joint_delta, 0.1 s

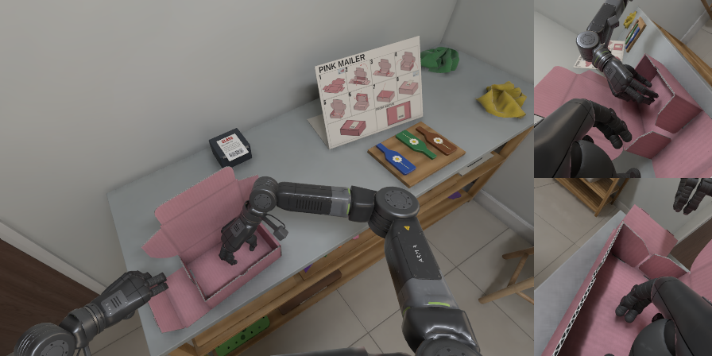R joints 89 36 -79 89 104 -66 -44, 526 -71 781, 0 0 -100, -2 100 0, 45, tips 15 17 124, 23 77 125, 6 77 125, -10 40 66, -22 39 60. L joints 95 67 -79 114 113 -42 -52, 508 162 880, 38 -24 -89, -8 95 -29, 31, tips 15 -25 124, 23 -71 125, 7 -71 125, -10 -41 66, -22 -39 59. Torso joints 153. Base. Camera 164 -11 1561, 56 -26 -78, -50 -86 -8

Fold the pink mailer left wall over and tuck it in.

R500500500501499500501501t500500500i500500500m500499500r500499500l500500500 L443496529409661431372499t501497499i500501500m500501500r500500499l501500500 B500500500
